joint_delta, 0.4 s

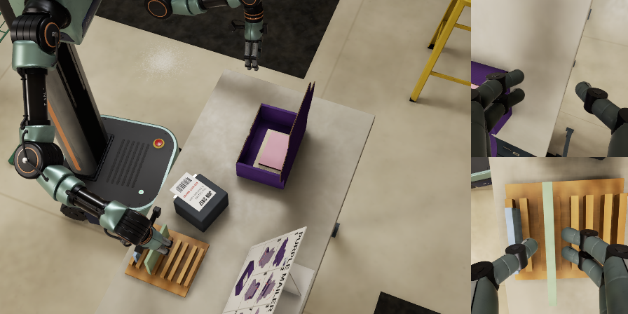R joints 14 56 69 68 -94 -9, 445 -570 88, 3 24 -97, 99 -14 0, 26, tips 0 -22 145, 12 21 147, -12 21 147. L joints 28 -8 87 11 -107 -84, 569 108 108, 10 -32 -94, 4 95 -31, 56, tips 0 37 146, 12 -35 147, -12 -35 147. Torso joints 763. Base. Camera 886 -1204 1767, -15 49 -86, 97 24 -3

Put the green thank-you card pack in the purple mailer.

R500500500500500500485t500508500i500492500m500492500 L500500500500500500499i500500500m500500500 B500500500
